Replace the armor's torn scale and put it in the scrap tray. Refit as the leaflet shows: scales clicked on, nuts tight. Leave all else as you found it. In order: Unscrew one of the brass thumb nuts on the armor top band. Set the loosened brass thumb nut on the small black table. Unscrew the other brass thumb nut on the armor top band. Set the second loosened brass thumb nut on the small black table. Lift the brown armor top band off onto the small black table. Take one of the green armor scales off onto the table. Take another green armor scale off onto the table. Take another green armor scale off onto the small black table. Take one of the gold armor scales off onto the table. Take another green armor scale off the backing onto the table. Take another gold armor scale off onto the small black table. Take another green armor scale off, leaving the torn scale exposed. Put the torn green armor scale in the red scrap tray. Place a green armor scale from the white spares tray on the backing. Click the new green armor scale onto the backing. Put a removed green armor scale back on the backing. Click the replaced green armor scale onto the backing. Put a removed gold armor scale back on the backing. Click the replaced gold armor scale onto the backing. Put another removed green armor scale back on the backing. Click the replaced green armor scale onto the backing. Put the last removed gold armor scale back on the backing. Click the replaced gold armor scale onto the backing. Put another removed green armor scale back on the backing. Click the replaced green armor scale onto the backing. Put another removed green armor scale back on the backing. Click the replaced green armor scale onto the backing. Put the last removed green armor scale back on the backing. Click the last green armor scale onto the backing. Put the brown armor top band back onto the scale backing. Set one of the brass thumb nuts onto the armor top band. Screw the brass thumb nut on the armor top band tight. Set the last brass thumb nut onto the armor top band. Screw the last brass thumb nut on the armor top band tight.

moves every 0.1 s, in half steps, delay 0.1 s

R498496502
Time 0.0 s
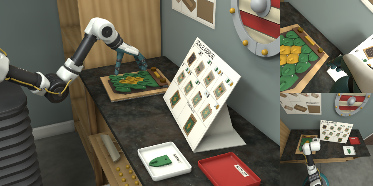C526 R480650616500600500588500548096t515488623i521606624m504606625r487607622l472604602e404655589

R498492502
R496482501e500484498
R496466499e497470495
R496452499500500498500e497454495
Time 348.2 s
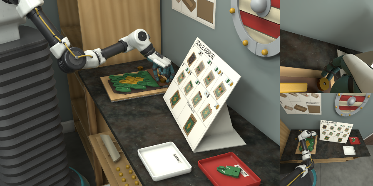C526 R516675644499600500599501488032t515523625i524570625m506570625r490541561l478540555e422634609

R498496502502398498500t500505500i500496500m500497500r500500505l501500504
R498496500502406500500t500501500i500495500m500495500
R500494500502414500500i500495500
R500496502502428500500m500495500
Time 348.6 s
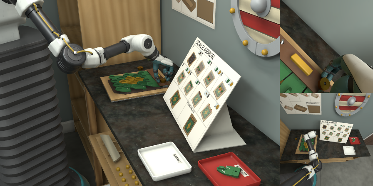C526 R516675644500600499580501560027t515525625i524568626m506566625r490540566l479539560e427624591

R498496504502458500500t500504499m500499499
R496496502502486500500t500509498i500495498m500499499r500500498l500500499
R494496500502500500500t501513497i500492498m500498498r500500497l500500497
R494496500502504500500m500497499l501500497
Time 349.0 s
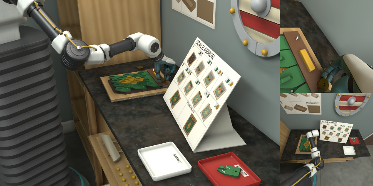C526 R516675644500600500568500573024t515528624i524569626m506564624r490541565l479539559e429621589

Rr500500497
R496496502500512500500r500500497l501501497
R496496502500540502500
R496496504500566502500i499491498r500500497
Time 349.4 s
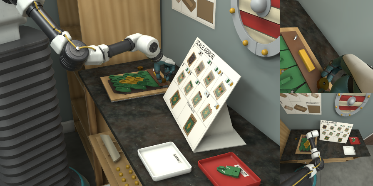C526 R516675644501600500573500568022t515529624i524569626m506564624r490540562l479540555e428621589

R496496504500584500500t502510498m500496499r500500497l500500498
R496496504500596500500
R498496504500602500500m499495499r500501497l500500498
R500496504500604500500
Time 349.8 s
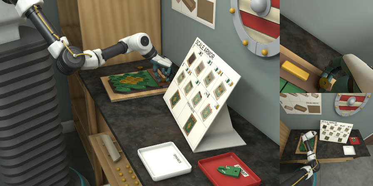C526 R516675643499600500599501515019t514530624i524565625m507564625r491540559l479540553e423629596

R500496504500604498500
R500496504500604498500t504510498m500496498r499501499l500501499
R500496504498606500500
R500496504498606500500
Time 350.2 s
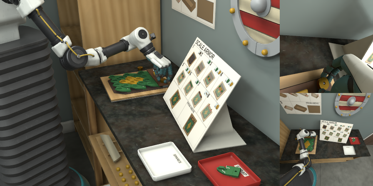C526 R516675644500600501585501447019t514530624i524565625m506563625r490542557l479541552e422635616

R500496504498604500500r500501499l500501499
R498496500498602500500t505509498
R496496498498576500500t503504499i498498499m500497499
R492496496498538502500t499499500i499502500m500498499r500499501l500499501
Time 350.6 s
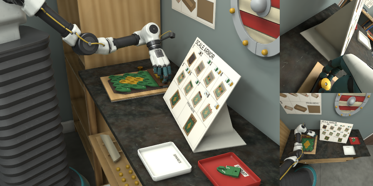C526 R517675644500600500529500404019t515530624i525563625m506566625r490543556l478542551e431627637

R494496498500484500500t498497500i501505501m500501500
R496496498500438500500t498496500i501506501m500503500
R496496498500408500500t499496500i500505500
R496496500500398500500
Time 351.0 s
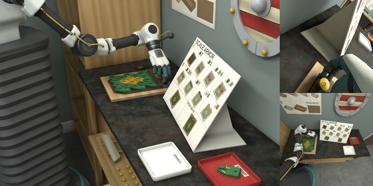C526 R516675644500600500547500412027t513526624i525569626m506567625r490541557l478541552e431628636

R498496502500396498500
R498496502500394498500r500499502l501500502
R498496502500394500500t501499500i499500500m500501500l501499504
R498496500502394500500
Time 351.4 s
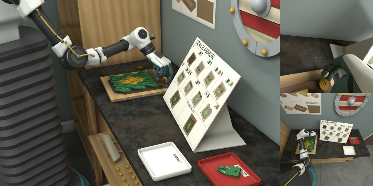C526 R516675644500600500594500466030t513524624i525571625m506568625r490541558l478541553e422635616

R498496500502396500500r500500502l500500502
R498496500502398500500l500500501
R498496502502404498500t501505500i500495500m501496500r500500507l500499504
R500496502502414498500
